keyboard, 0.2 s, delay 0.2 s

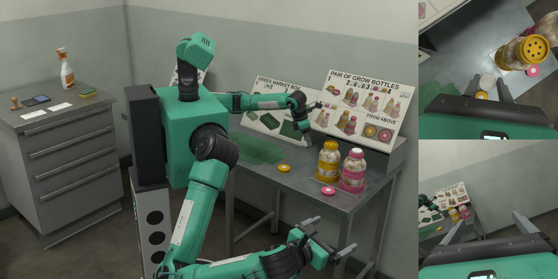R 314 703 848, 80 7 60, 59 12 -80, 110. L 426 816 1626, 33 94 1, 2 0 -100, 41. Base. Camera 968, -1 44 90, 100 2 0

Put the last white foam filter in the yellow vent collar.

L> d22 r18 s22 x5
